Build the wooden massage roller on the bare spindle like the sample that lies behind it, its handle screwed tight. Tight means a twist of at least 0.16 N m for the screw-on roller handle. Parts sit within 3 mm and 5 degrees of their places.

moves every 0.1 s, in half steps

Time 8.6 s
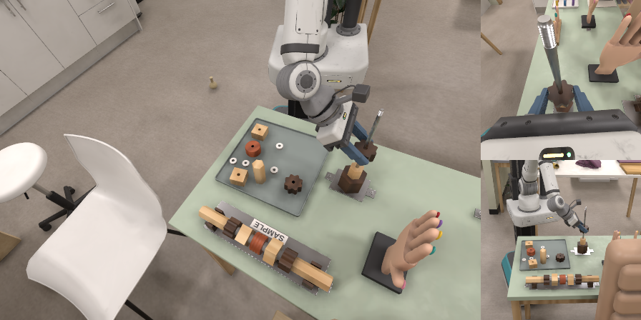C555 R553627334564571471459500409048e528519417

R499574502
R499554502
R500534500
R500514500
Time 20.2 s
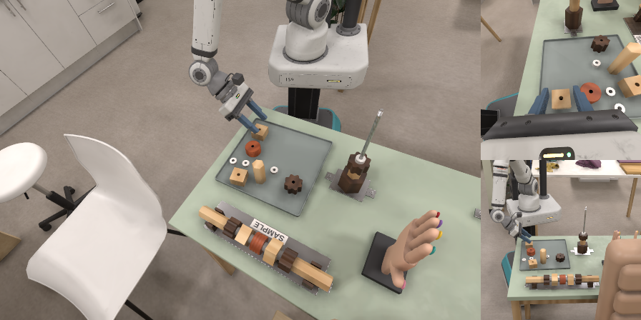C555 R493649385563570467453500412048e490525430

R497502503
hold
hold
R502520501500502500500
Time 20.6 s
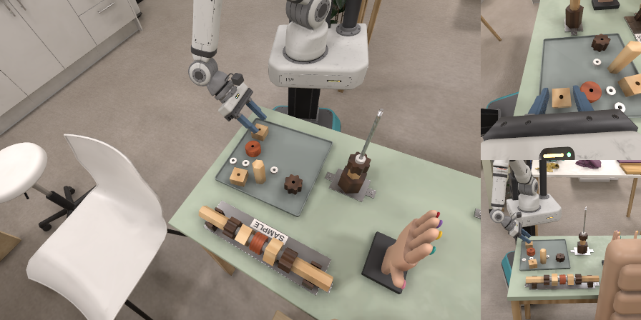C555 R493650385562571467453500412048e490525430

R502540501
R502548501
R500542500
R499526502
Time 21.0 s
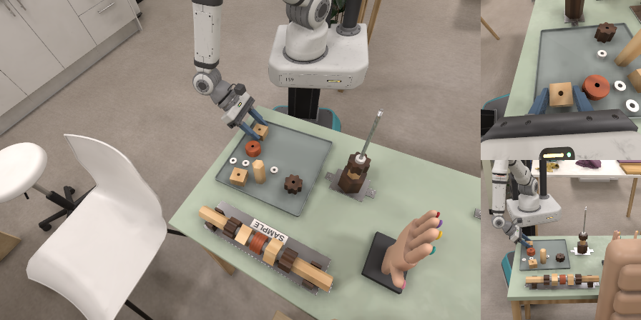C555 R494659385562571467453500412048e485531426

hold
R500500500
hold
R500500500500500500460
R500500500500500500460
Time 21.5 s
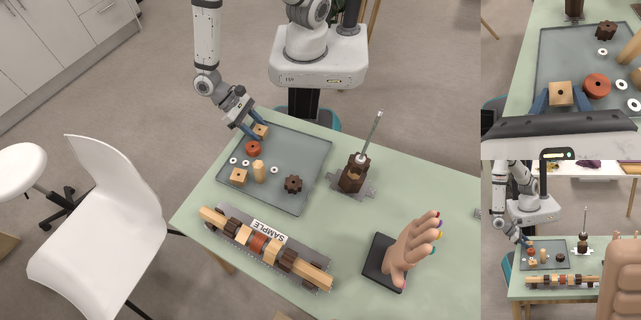C555 R494659385562571466452500412048e484532426

R500500500500500500460
R500498500500500500460
R500498500500500500490
R500500500500500500490
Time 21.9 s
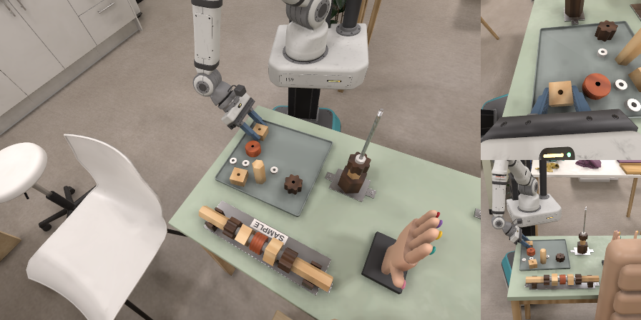C555 R494659385562571466452500412042e484532426

R500496500500500500490
R503474499
R508446494
R522426482500498500500
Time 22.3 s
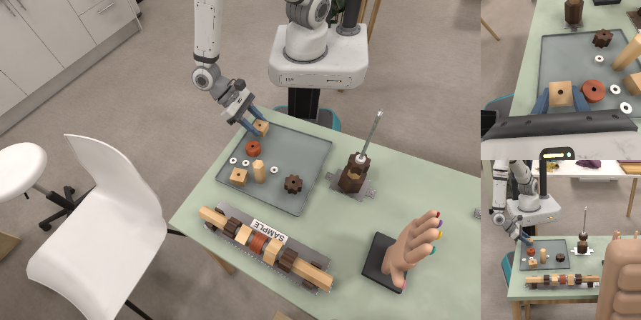C555 R495652384562571466452500412042e488528428

R540414466
R554410454500498500500
R562408448500498500500
R566408445
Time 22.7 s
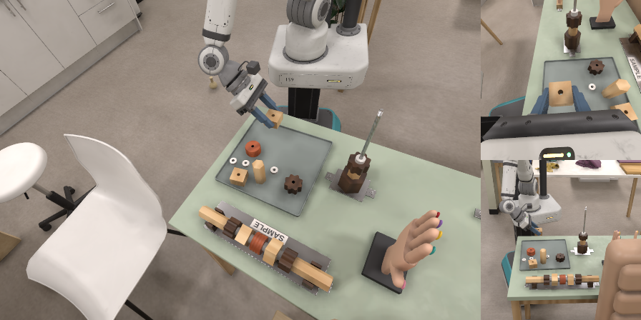C555 R508631373562571468454500411042e509515434

R566408443499496497500
R566408445
R564410445498498499500
R566408445498498499500
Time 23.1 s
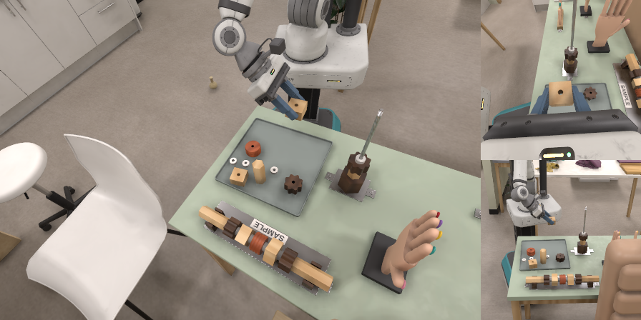C555 R520614362563571469456500410042e519511439

R566408443500496500500
R566408443
R566410443499498497500
R568418444499498497500
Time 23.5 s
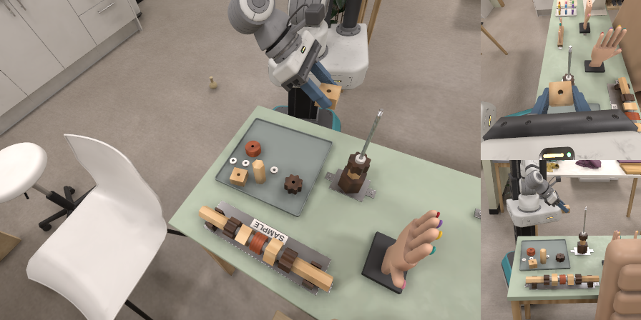C555 R534595350564571470458500409042e527509443

R569430442
R567452441
R564470445498498499500
R555486452
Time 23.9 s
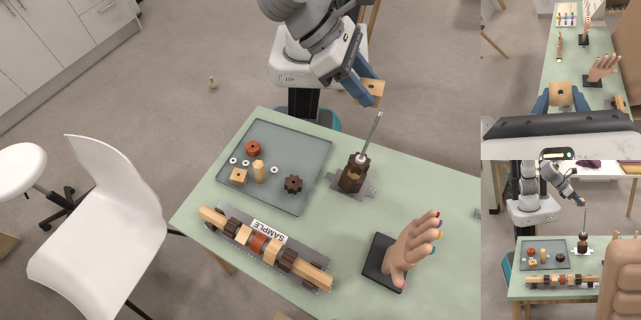C555 R548585338564571471459500409042e531509440

R544496461
R526500479
hold
hold
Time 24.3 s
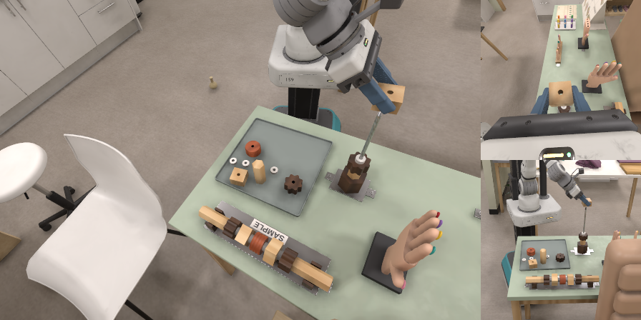C555 R553585334564571471459500409042e532510436

hold
hold
hold
R500510500
R500520500
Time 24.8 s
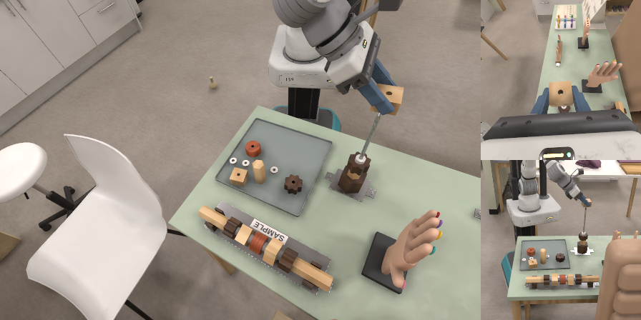C555 R553587334564571471459500409042e532510436

R500524500
R500518500
hold
R500502500
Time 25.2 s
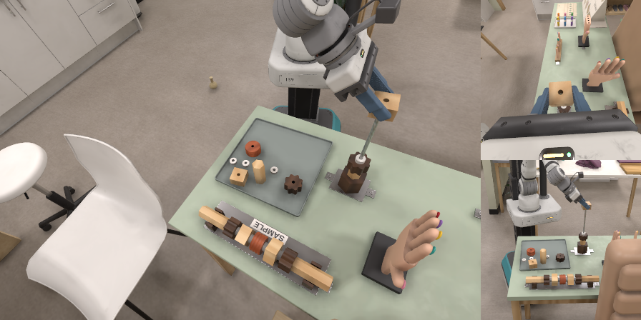C555 R553590334564571471459500409042e531511435

hold
hold
R501506496510500503500
R502512494515500505500
R502516494513500504500
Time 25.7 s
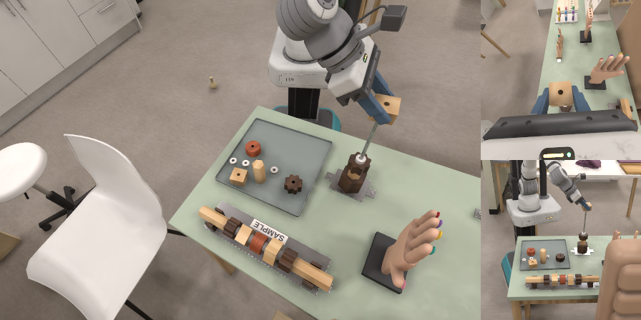C555 R553592333563574476459505409042e531512432

R501518498504500501500
R499526504492500498500
R498538506487500496500
R498556506489500496500
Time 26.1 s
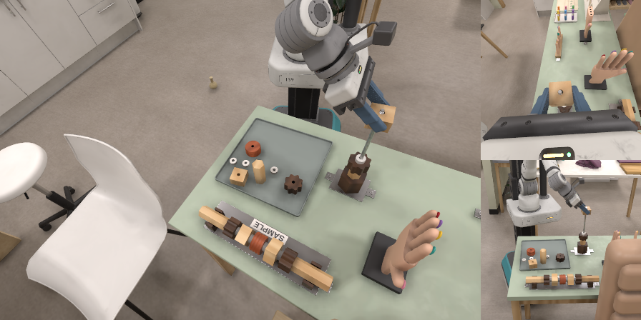C555 R553598334564572472459501409042e531512431

R499572504
R498586499498502499500
R498592499
R499590502
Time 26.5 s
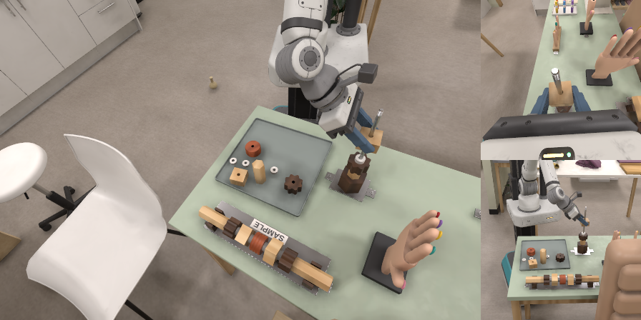C555 R553619334564571471458500409042e529517421

R500582500
R499558502
R500536500
R499516502
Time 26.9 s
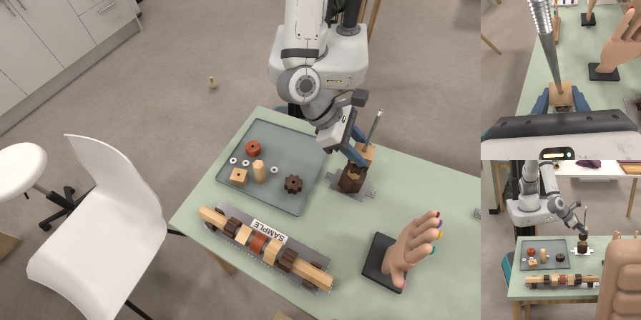C555 R553628334564571471458500409042e528520416

hold
hold
hold
R502502501500500500510
R502502501500500500509
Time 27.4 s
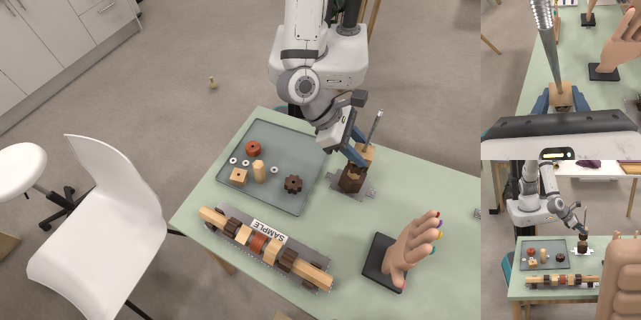C555 R553628334564570470458500409046e528520416

hold
R500498500
R486496506
R461492517
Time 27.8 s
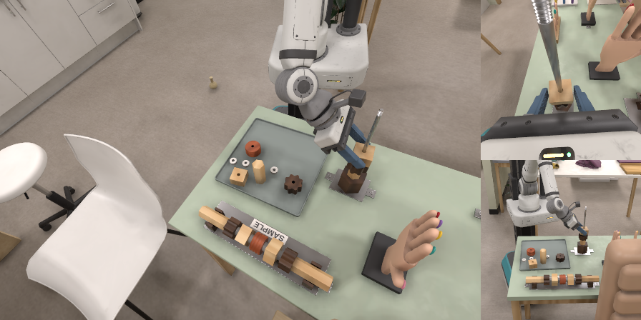C555 R551628335564571470458500409051e527520416

R430490530
R400492538
R383500539500502500500
R377508537
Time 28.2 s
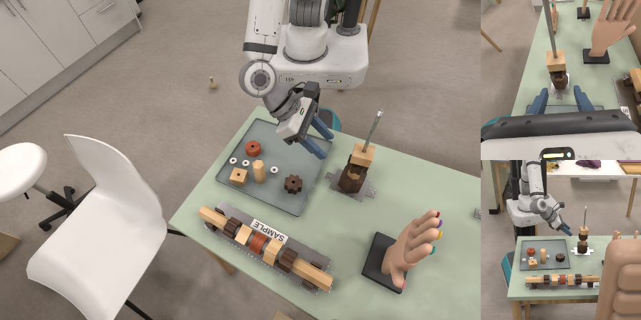C555 R529627343564570469457500410051e519519420

R377512537502504501500
R375512536
R375510536499504502500
R375512536499504502500
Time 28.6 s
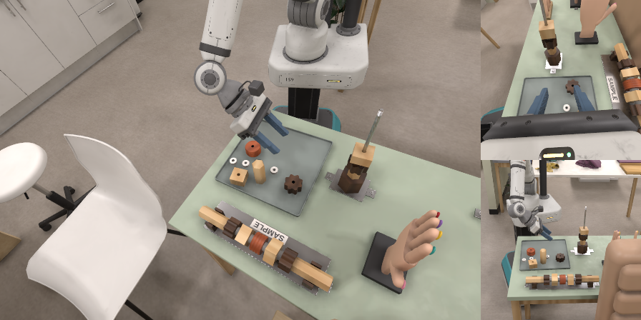C555 R503629351563570468455500411051e506522422

R376516534500504500500
R376522534502504501500
R387542531
R410568526500502500500
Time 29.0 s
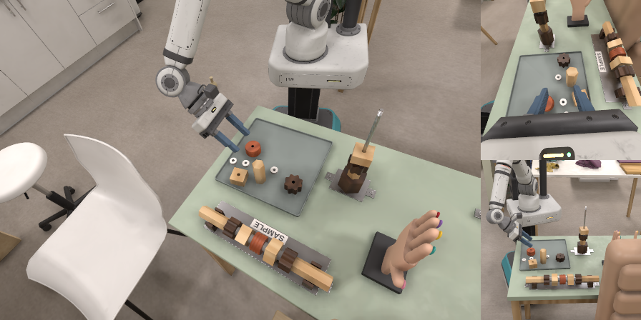C555 R479636358562571467453500412051e492528423

R438582518500502500500
R463574509
R486548504
R496522501
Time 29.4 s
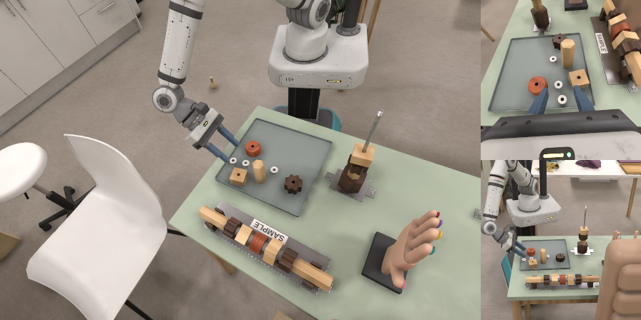C555 R472649360562570466452500412051e482538419

hold
hold
hold
hold
R500520500500500500484
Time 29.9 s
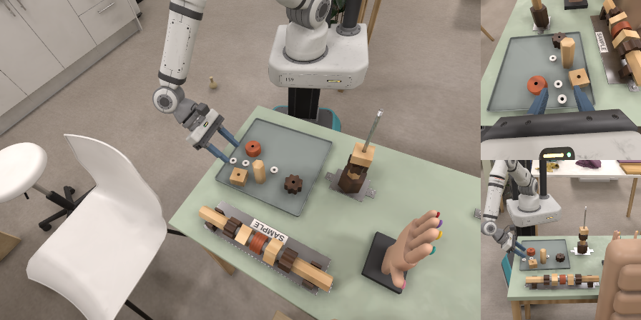C555 R472650360562571466452500412051e482538419

R500542500
R500552500
R499546502
R499526502
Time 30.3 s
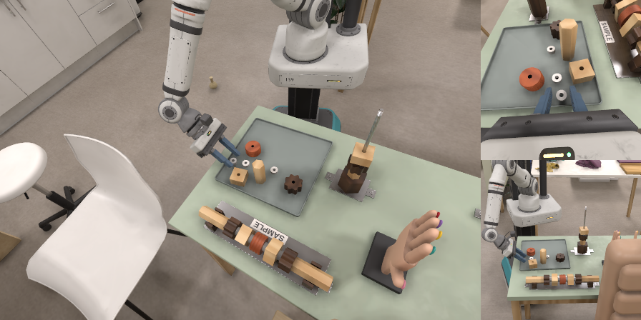C555 R472660360562571466452500412035e478544416

R500508500
hold
hold
R500500500500500500465
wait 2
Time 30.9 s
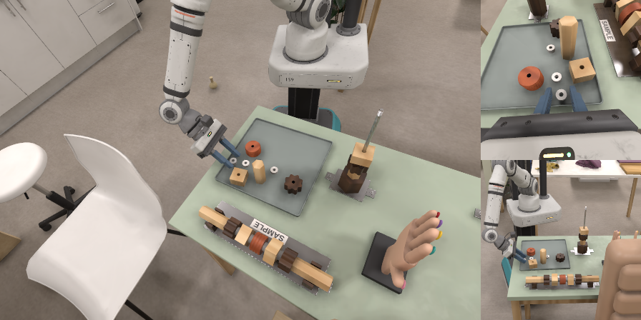C555 R472660360562571466452500412032e478544416

hold
hold
hold
R500494500
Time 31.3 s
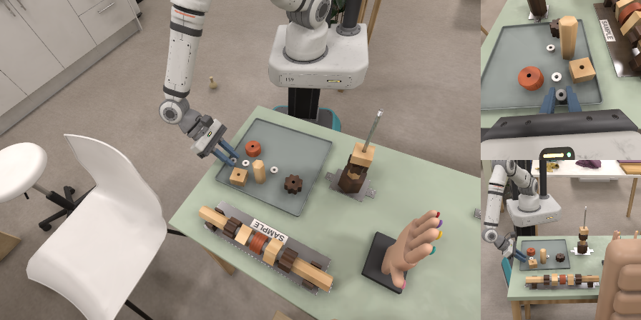C555 R472659360562571466452500412021e478544416

R504472499
R511446497
R533424489
R556412482500498500500
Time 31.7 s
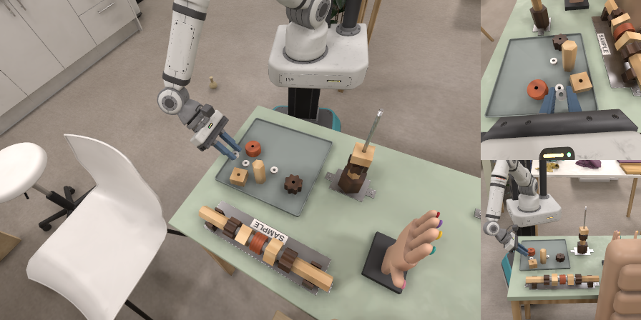C555 R476648358562571466452500412021e483538418

R576408478500496500500
R586410475
R589410471500496500500
R591410472
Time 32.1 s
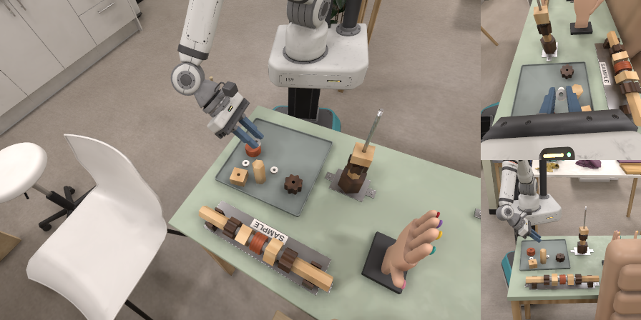C555 R494628352562571468455500411021e499525423

R591410472
R591410472499498497500
R589410471499496497500
R589410471501496498500
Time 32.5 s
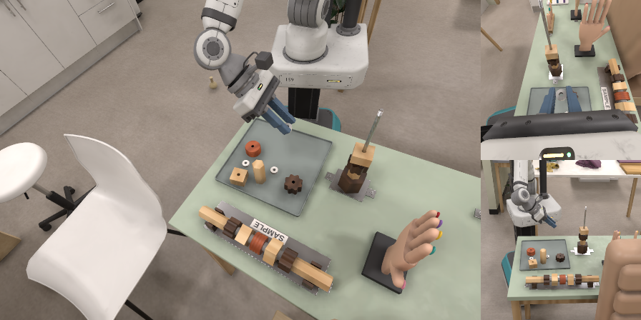C555 R516607346563571469456500410021e517514431

R588410473
R591412472498498499500
R593418473498496499500
R595428471
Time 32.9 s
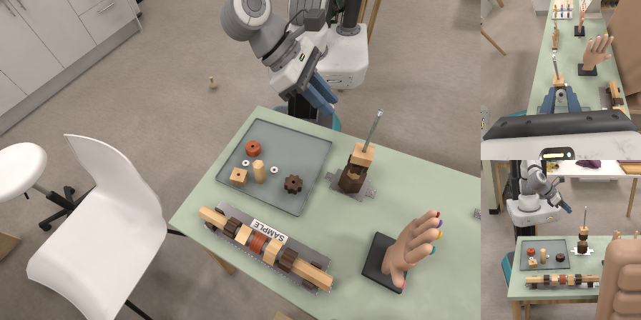C555 R533592340564571470458500409021e525511436

R591448472501498498500
R584468474
R572486477
R559496481
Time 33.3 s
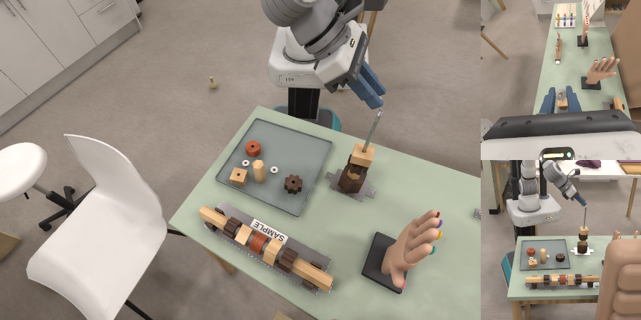C555 R550586335564571471459500409021e531510437

R533500489
R509500497
hold
R500500500
R500502500
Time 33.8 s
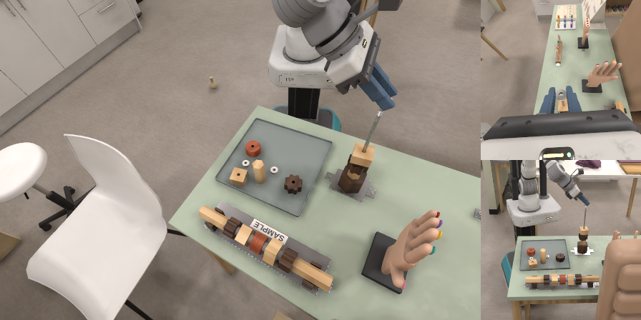C555 R553586334564571471458500409021e532510436

R500510500
R497520501
R498522499
R500518500
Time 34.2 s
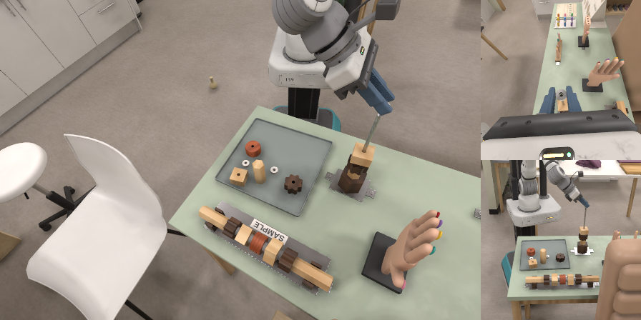C555 R552589334564571471459500409021e531511435

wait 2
R500500500
hold
R500502500499500502500
R503506499503500509500
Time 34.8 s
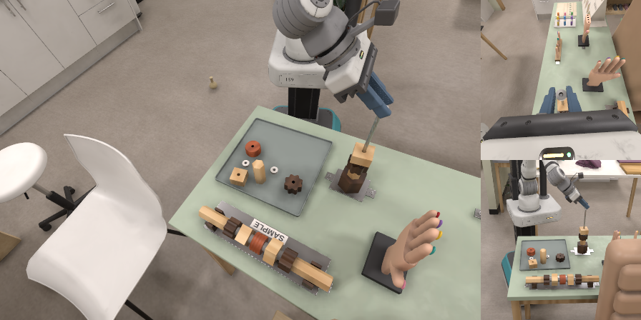C555 R553591334564571471459500409021e531511434

R505510497508500515500
R505514497507500513500
R503518499
R497524501497500495500
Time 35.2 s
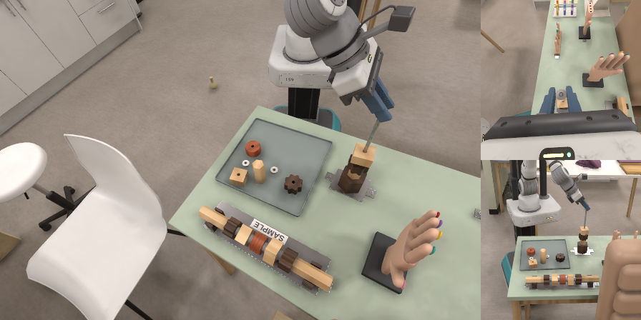C555 R553593334558577474459500409021e533511433

R495532503493500487500
R495542503495500488500
R497550501496500492500
R498566499
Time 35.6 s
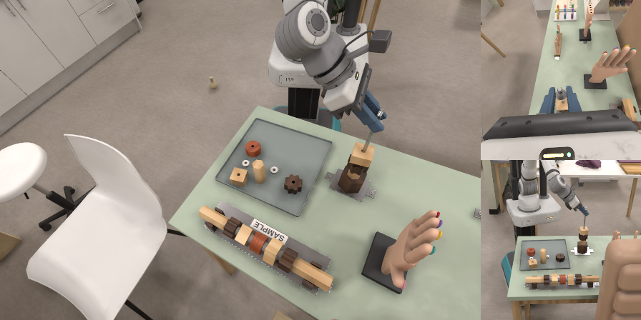C555 R553602334564571471459500409021e531513429

R497578501499500497500
R500578500
R500568500
R500546500
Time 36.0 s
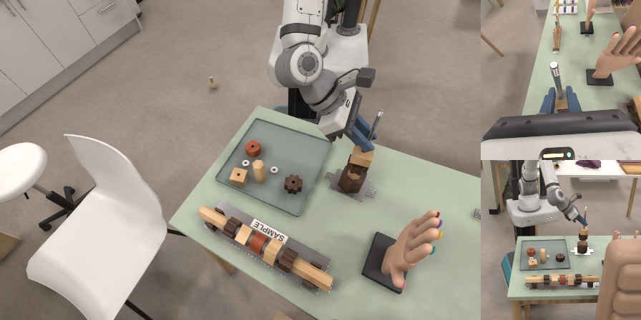C555 R553618334565570471459500409021e529517421

R499528502
R499512502
R500504500
hold
hold
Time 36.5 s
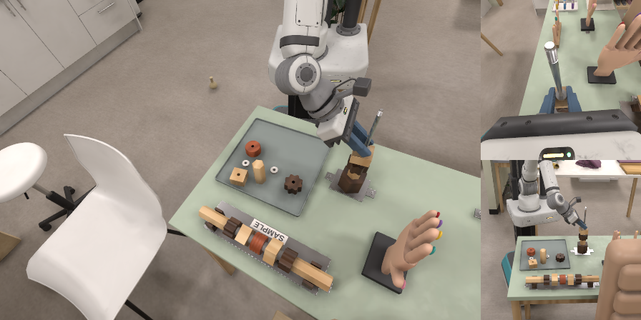C555 R552621334565570471459500409021e528518419

R500502500501500503540
R500502500501500503540
R502502501500500500540
R500500500500500500532
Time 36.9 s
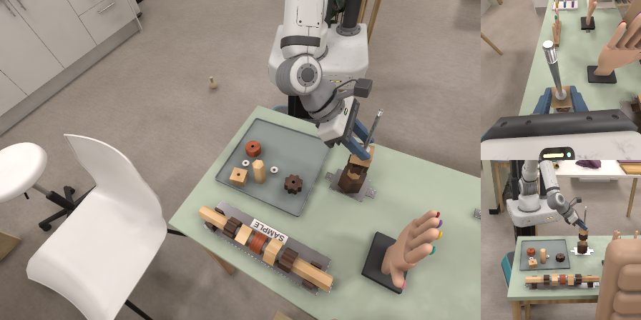C555 R553622334564571471459500409041e528518419

R500498500
hold
hold
hold
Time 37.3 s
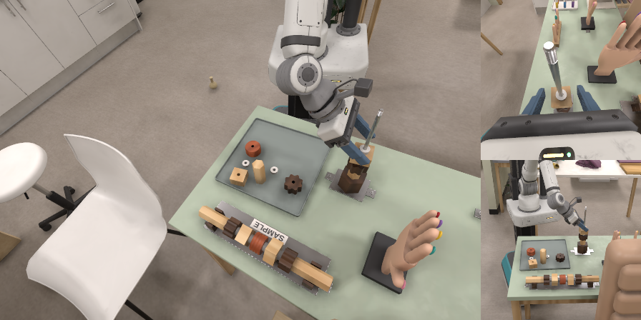C555 R553622334564571471459500409064e528518419

R486498506
R463494518
R433498531500498500500
R411508543500492500500
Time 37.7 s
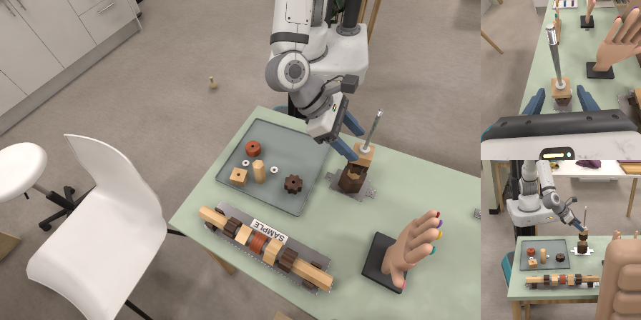C555 R545621338564571471459500409064e525517421

R398528552500484500500
R396544555500478500500
R398554556500474500500
R400558557500472500500
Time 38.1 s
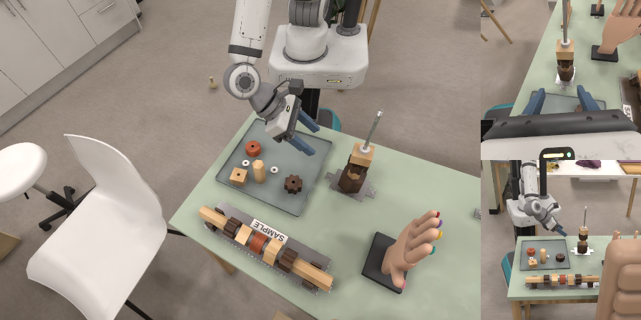C555 R524629349568571481473500404064e513521419

R400558557502472501500
R398558558502472501500
R398558556500474500500
R401556555500474500500
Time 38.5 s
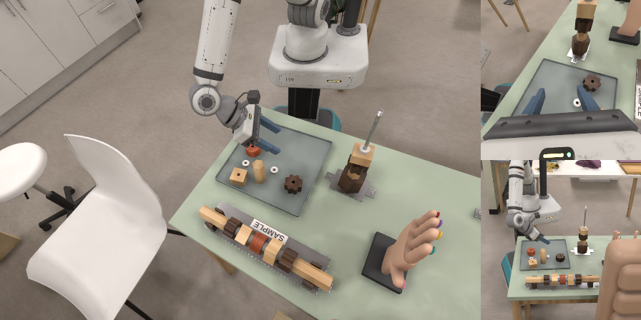C555 R502641361571570494492500400064e498531414

R415548549501476503500
R436538536501482503500
R459524523499488502500
R481510509
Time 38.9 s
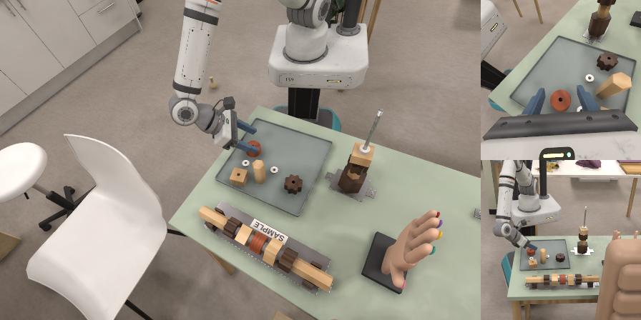C555 R488649369571571504506500400064e488539413

hold
hold
hold
hold
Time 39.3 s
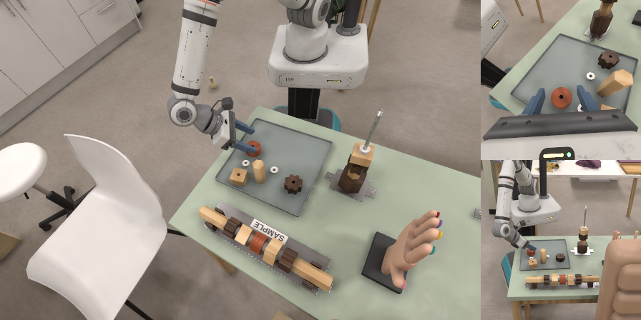C555 R487649369570571504506500400064e488539412

R500520500
R500540500
R500548500
R500542500
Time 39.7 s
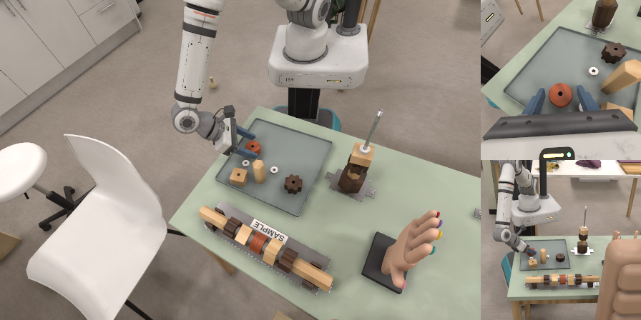C555 R487657369571571504506500400064e486542410

R499526502
hold
R500500500
hold
R500500500500500500460
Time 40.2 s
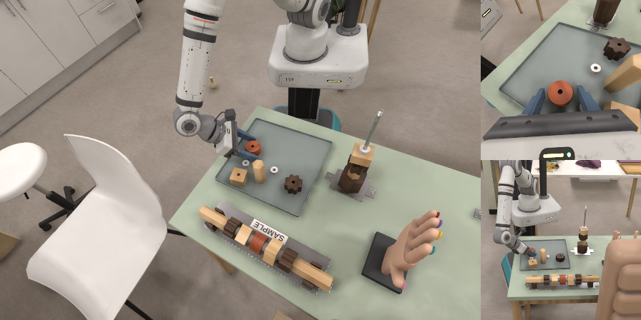C555 R487659369570571504506500400064e484545409

R500498500500500500460
R500498500500500500460
R500500500
R500500500500500500460
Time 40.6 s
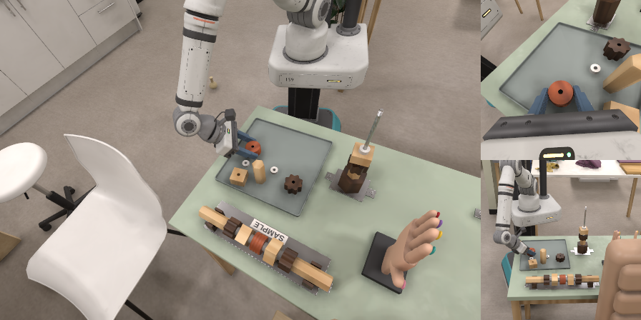C555 R487659369570571504506500400049e485544409

R500500500500500500490
R502496501500500500490
R504472499500502500490
R510442495
R530416484500508500500
